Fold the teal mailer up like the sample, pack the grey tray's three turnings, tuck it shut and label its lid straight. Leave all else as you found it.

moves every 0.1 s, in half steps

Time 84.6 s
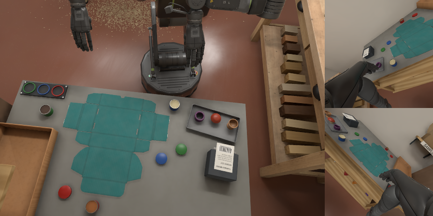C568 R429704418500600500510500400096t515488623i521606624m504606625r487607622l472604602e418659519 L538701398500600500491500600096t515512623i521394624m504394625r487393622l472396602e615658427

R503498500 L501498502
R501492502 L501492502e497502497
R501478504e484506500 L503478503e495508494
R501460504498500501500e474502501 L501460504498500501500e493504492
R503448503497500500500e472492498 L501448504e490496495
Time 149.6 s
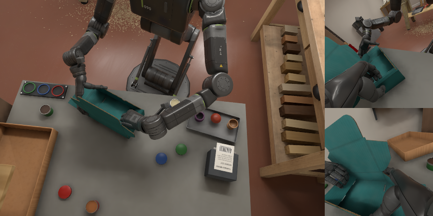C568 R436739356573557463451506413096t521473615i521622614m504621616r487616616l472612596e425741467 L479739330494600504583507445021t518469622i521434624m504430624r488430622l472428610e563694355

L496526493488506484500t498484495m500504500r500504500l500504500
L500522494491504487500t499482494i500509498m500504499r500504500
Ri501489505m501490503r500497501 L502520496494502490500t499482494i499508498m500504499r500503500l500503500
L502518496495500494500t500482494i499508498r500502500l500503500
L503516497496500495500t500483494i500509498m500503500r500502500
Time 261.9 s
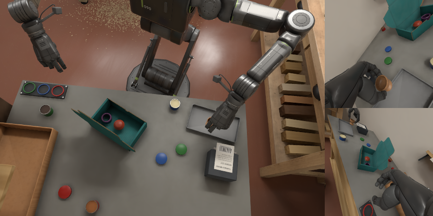C568 R405698379500600500549500413026t515526624i523567625m506568625r490540566l479539560e378676471 L562722325500600500560500580035t515481624i524429625m507433625r490457555l478458551e632660397

L388498481
L388498481500496500500
L388498481
L388498484
L388498484497498500500
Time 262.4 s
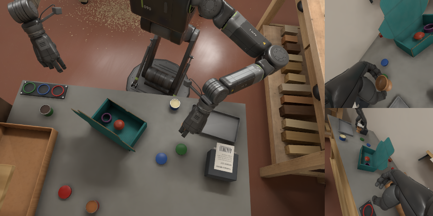C568 R404698379500600500549500413026t515526624i523567625m506568625r490540566l479539560e378676471 L534722320500600501558500582035t515481624i524429625m507433625r490457555l478458551e617685377

L388498484
L388498484e398540438
L391496484500498500500
L391496484
L392498486
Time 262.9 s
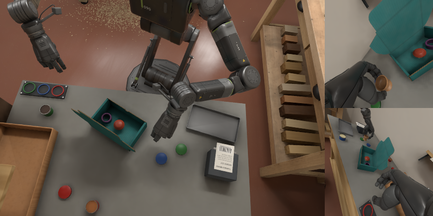C568 R404698379500600500549500413026t515526624i523567625m506568625r490540566l479539560e378676471 L509722316500600500557500583035t515481624i524429625m507433625r490457555l478458551e591696362

L393500496498498501500
L396502511498496501500
L403502526
L412504537500498500500
L435504535500498500500
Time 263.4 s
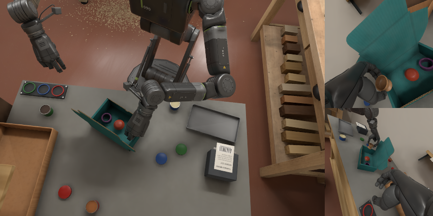C568 R404698379500600500549500413026t515526624i523567625m506568625r490540566l479539560e378676471 L480723318500600500555500584035t515481624i524429625m507433625r490457555l478458551e567699357

L462502523498498501500
L487500509
hold
L501498502500500500500
hold
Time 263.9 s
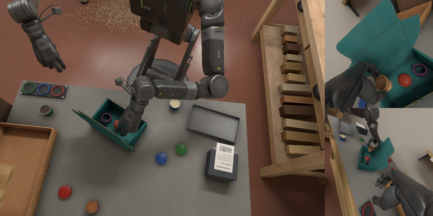C568 R404698379500600500549500413026t515526624i523567625m506568625r490540566l479539560e378676471 L475724321500600500554500584035t516481624i524429625m507433625r490457555l478458551e562700357

hold
hold
hold
R506496500 L507498502
R507496502
L506498500
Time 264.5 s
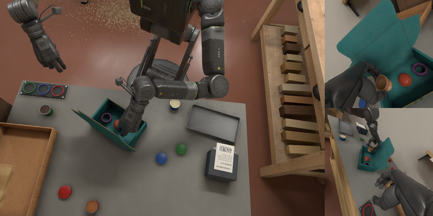C568 R405698379500600500549500413026t515526624i523567625m506568625r490540566l479539560e378676471 L475724321500600500554500584035t516481624i524429625m507433625r490457555l478458551e563700357

hold
hold
hold
L501512502
L501530502
L500556500e506518510
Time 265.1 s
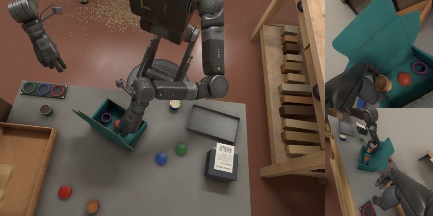C568 R405698379500600500549500413026t515526624i523567625m506568625r490540566l479539560e378676471 L475728321500600500554500584035t516481624i524429625m507433625r490457555l478458551e563701358

L502570499
L502566499
L503554500
L500532500
L501518502t500488498i499506499m499505498
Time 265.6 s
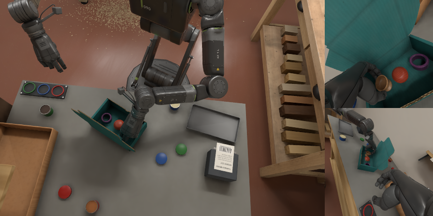C568 R405698379500600500549500413026t515526624i523567625m506568625r490540566l479539560e378676471 L475741320500600500554500584035t515481624i524429625m507433625r490457555l478458551e564707361

L501508502t500496500i500502500m500502500
Lt500501500i500499500m500499500
Lt500501500i500499500
Lt500502500i500498500m500498500
Lt500502500i500498500m500497500
Lt500505500i500494500m500493500r500501501l500501501
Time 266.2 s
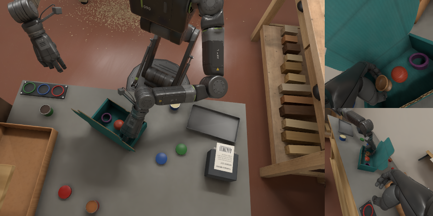C568 R405698379500600500549500413026t515526624i523567625m506568625r490540566l479539560e378675471 L475742320500600500554500584041t515484625i524426626m506429626r490457555l478458551e564707361

Lt500508500i500491500m500487500r500501502
Lt500505500r500502506l501502505
Lt500502500r500501504l501501504
Lt500499500r500502507l501501506
Lr500501505
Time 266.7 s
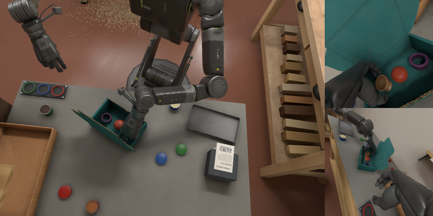C568 R405698379500600500549500413026t515526624i523567625m506568625r490540566l479539560e378675471 L475742320500600500554500584057t515489625i524418626m506417626r490460563l478460557e564707361

Lr500501504l501501504
Lr500500502l500500502
Ll500500501
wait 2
L503480503
L504458502
R504496499500502500500 L516430500
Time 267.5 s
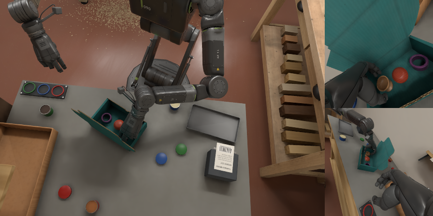C568 R405698379500600500549500413026t515526624i523567625m506568625r490540566l479539560e378675471 L475739320500600500554501584056t515489625i524418626m506417626r490460566l478461560e564706360

R509494492500506500500 L530418498t500497500i499503500m500503500
R520488477500514500500 L556420488t500492500i499508500m500509500
R532480461500524500500 L578438480t500488500i500512500m500512500e560464493
R542474445500532500500 L597454471t500489500i500512500m500512500
R547472438498536501500 L601464467t500495500i500506500m500506500
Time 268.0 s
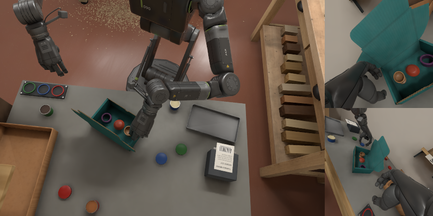C568 R410695372500600500535500406026t515526624i523567625m506568625r490540566l479539560e379674463 L489722317500600499554501584034t515478625i524429626m506429626r490460566l478461560e576698358

R548472437498538501500 L599472464503500503500t500497500i500504500m500504500
R548470437498540501500e523474426 L589472462505500506500t500499499m500502499
R548470437500540500500e529468421 L561474457512500516500t500494499i500504499m500504499r500500499l500500499
R547470435500540500500 L529474451519500528500t500499500i500501500m500501500r500500501l501500500
R545472436500540500500 L500478445527500540500t500495499i500502499m500502499r500500499l501500499
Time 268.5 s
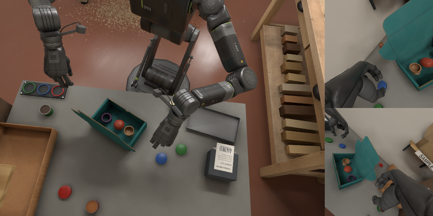C568 R421688356500600500502500400026t515526624i523567625m506568625r490540566l479539560e385668445 L507716307489599507554500584024t515473624i524434625m506434625r490460565l478461559e590694361

R547472435498540501500 L481478439531500547500t500501500i500498500m500498500r500500501l500500501
R547472438498540501500 L474482440532498552500i500499500
R548470439498538501500 L473482441532498552500t500502501m500498501
R547470441500538500500 L475484444531500550500
R547472438500538500500 L475484447529500546500
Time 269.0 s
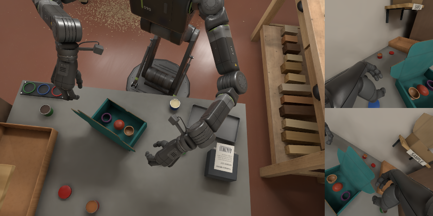C568 R433682340500600500469500405026t515526624i523567625m506568625r490540566l479539560e400660425 L500711292450580533554500584026t515474624i524433625m506432625r490460566l478461560e579697359

R547476435500538500500 L479490457523498536500
R548480434498532501500 L485492473515498524500
R556488430497522500500e596472443 L492496488506500513500
R559500427498512501500e603480447 L497496500502500506500
R556506433e598476460
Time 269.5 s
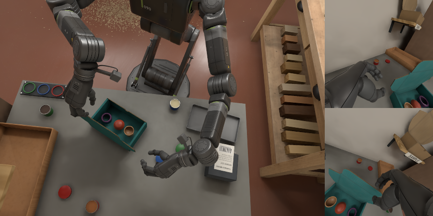C568 R447678321500600501447500415026t515526624i523567625m506568625r490540566l479539560e423653409 L496709286435564542554500584026t515474625i524433625m506432625r490460566l478461560e570696356

R545512445e586478470
R525500468e552480487
hold
hold
hold
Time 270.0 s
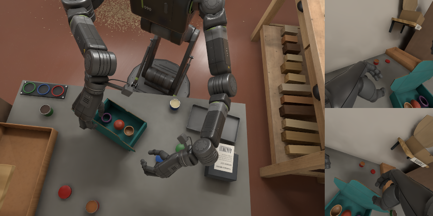C568 R453680313499600501447500415026t515526624i523567625m506568625r490540566l479539560e434649406 L496709286435564542554500584026t515474625i524433625m506432625r490460566l478461560e570696356

hold
hold
hold
hold
L498496504
hold
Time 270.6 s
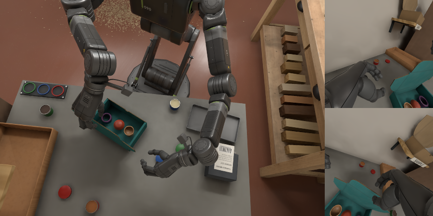C568 R453680313499600500447500415026t515526624i523567625m506568625r490540566l479539560e434649406 L496709286435564542554500584026t515474625i524433625m506432625r490460566l478461560e570696356

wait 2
R500498503 L500496503
Re508522493 Le495498497
Re509536492
Re512540489
Re515534490
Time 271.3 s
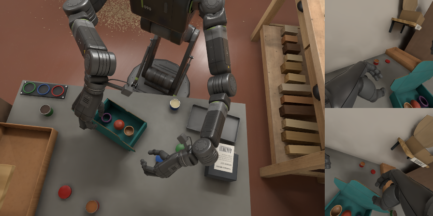C568 R453680313500600500447500415026t515526624i523567625m506568625r490540566l479539560e435655404 L496709286435564542554500584026t515474625i524433625m506432625r490460566l478461560e570696356

Re516536491
Re520536493
Re519528494
hold
hold
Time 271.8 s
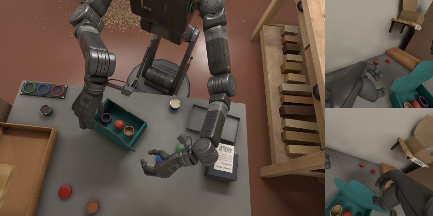C568 R453680313500600500447500415026t515526624i523567625m506568625r490540566l479539560e439662403 L496709286435564542554500584026t515474625i524433625m506432625r490460566l478461560e570696356

hold
R494508502499500498500
R491522502
R491540502499502498500e484520503
R497550503e480518507
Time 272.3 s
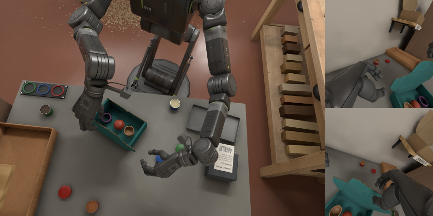C568 R452686313500600500446500416026t515526624i523567625m506568625r490540566l479539560e437665403 L496709286435564542554500584026t515474625i524433625m506432625r490460566l478461560e570696356

R497544503e483510504
R498530504t500504500i500498500m500498500e490508504
R498512504t500506500i500495500m500496500
Rt500506500m500496500
R500498503t500505500i500495500m500496500
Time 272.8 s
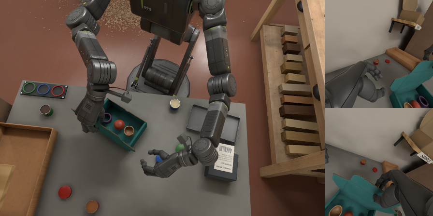C568 R452691313500600500446500416017t515532625i523562625m506564625r490540566l479539560e433667404 L496709286435564542554500584026t515474625i524433625m506432625r490460566l478461560e570696356

Rt500505500i500495500m500496500
Rt500504500i500495500m500496500
Rt500505500i500495500m500495500
Rt500505500i500495500m500495500
Rt500505500i500495500m500495500
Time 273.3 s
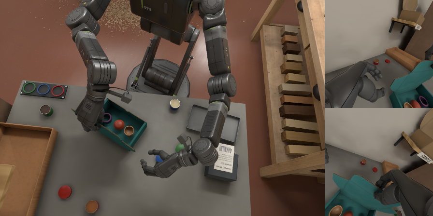C568 R452692313500600500446500416003t515538625i524555626m506557625r490540566l479539560e434667404 L496709286435564542554500584026t515474625i524433625m506432625r490460566l478461560e570696356

Rt500505500i500494500m500495500
Rt500500499i500499499m500495500
Rt500504499i500497499m500499500
Rt501511496i499495498m500498498r500500499l500501499
Rt501518494i498492497m500496497r500500497l500500498
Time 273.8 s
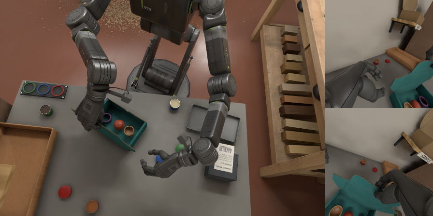C568 R452692313500600500446500416000t515540625i524553626m506554625r490540565l479539559e434667404 L496709286435564542554500584026t515474625i524433625m506432625r490460566l478461560e570696356

R498498504498500501500t502520492i497490496m499493496l501500497
R501498507491500505500r500500497l501500497e486502505
R501500510481500511500r500500497e468504509
R505504514469500519500t502518493r500500497l500500497e453518520
R509508519460500527500r500500497e455532521
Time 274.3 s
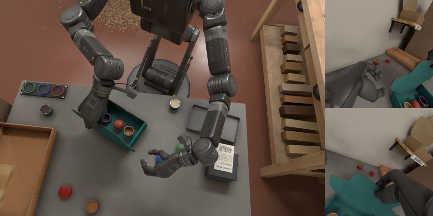C568 R452692314491598484447482417000t515541624i524554626m505554625r490540561l479539555e428668406 L496709286435564542554500584026t515474625i524433625m506432625r490460566l478461560e570696356

R511512522453500531500e459536520
R513516524450500533500r500501497l500501498
R513520524451500532500
R513524524451500532500
R513528524451500532500t502516494i497487495m500491495r499501499l500501499
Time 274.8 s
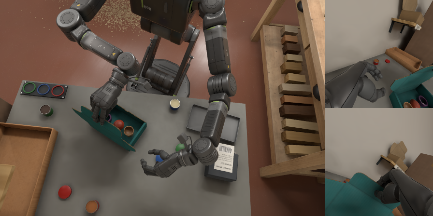C568 R455693318466576445459435436000t515543624i524555626m505556625r491541557l479540552e420676410 L496709286435564542554500584026t515474625i524433625m506432625r490460566l478461560e570696356

R513530524450502533500
R513534524451502532500
R513538524451500532500t502514495m500490495r500501499l500501499
R511542522457500530500
R510548521461500526500
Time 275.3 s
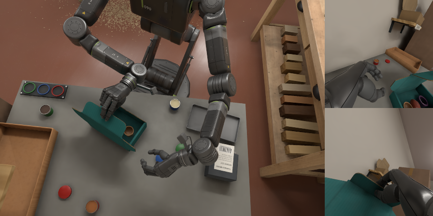C568 R458698323450537422479407469000t515544624i524556627m507556625r490542556l478542551e421687412 L496709286435564542554500584026t515474625i524433625m506432625r490460566l478461560e569696356

R509546516470500521500
R505542509479500516500
R501532504487500509500e517534504
R498522501t501511496i498489496m499493497r500501500e511532506
R498516501t500504499i499496499m500497499
